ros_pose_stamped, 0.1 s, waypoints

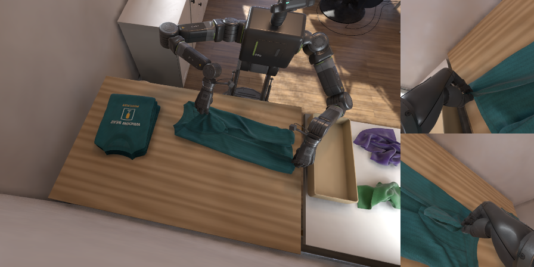R 472 -247 122, 0 0 -100, 99 -14 0, 0, tips 14 42 126, 22 53 126, 1 50 126, -12 47 122, -27 49 109. L 612 243 63, 0 0 -100, -100 5 0, 0, tips 15 -37 126, 20 -51 126, 6 -51 126, -12 -47 122, -27 -49 109. Base. Camera 1006 -136 1070, -39 -11 -92, -24 97 -1
right_pose: {position: {x: 0.4716, y: -0.2472, z: 0.1220}, orientation: {x: -0.754, y: -0.657, z: 0.003, w: 0.000}}
right_gripper: {position: 0.0000}
right_thumb: {thumb_x: 0.0143, thumb_y: 0.0419, thumb_z: 0.1256}
right_index: {index_x: 0.0222, index_y: 0.0530, index_z: 0.1265}
right_middle: {middle_x: 0.0014, middle_y: 0.0501, middle_z: 0.1257}
right_ring: {ring_x: -0.0124, ring_y: 0.0473, ring_z: 0.1219}
right_little: {little_x: -0.0273, little_y: 0.0494, little_z: 0.1087}
left_pose: {position: {x: 0.6124, y: 0.2429, z: 0.0627}, orientation: {x: 0.690, y: -0.724, z: 0.002, w: 0.000}}
left_gripper: {position: 0.0000}
left_thumb: {thumb_x: 0.0152, thumb_y: -0.0375, thumb_z: 0.1255}
left_index: {index_x: 0.0204, index_y: -0.0514, index_z: 0.1259}
left_middle: {middle_x: 0.0062, middle_y: -0.0513, middle_z: 0.1259}
left_ring: {ring_x: -0.0124, ring_y: -0.0473, ring_z: 0.1217}
left_little: {little_x: -0.0274, little_y: -0.0493, little_z: 0.1093}
base: {forward: 0.0000, left: 0.0000, turn_left: 0.000}

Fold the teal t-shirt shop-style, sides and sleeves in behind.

right_pose: {position: {x: 0.5208, y: -0.2539, z: 0.1647}, orientation: {x: -0.754, y: -0.657, z: 0.002, w: 0.000}}
right_thumb: {thumb_x: 0.0196, thumb_y: 0.0831, thumb_z: 0.1040}
right_index: {index_x: 0.0182, index_y: 0.0273, index_z: 0.1143}
right_middle: {middle_x: 0.0047, middle_y: 0.0390, middle_z: 0.1198}
right_ring: {ring_x: -0.0124, ring_y: 0.0483, ring_z: 0.1219}
right_little: {little_x: -0.0272, little_y: 0.0493, little_z: 0.1087}
left_pose: {position: {x: 0.6314, y: 0.2424, z: 0.0804}, orientation: {x: 0.690, y: -0.724, z: 0.002, w: 0.000}}
left_gripper: {position: 0.0007}
left_thumb: {thumb_x: 0.0200, thumb_y: -0.0778, thumb_z: 0.1046}
left_index: {index_x: 0.0191, index_y: -0.0290, index_z: 0.1155}
left_middle: {middle_x: 0.0049, middle_y: -0.0407, middle_z: 0.1202}
left_ring: {ring_x: -0.0124, ring_y: -0.0480, ring_z: 0.1217}
left_little: {little_x: -0.0275, little_y: -0.0500, little_z: 0.1093}
base: {forward: 0.0000, left: 0.0001, turn_left: 0.000}
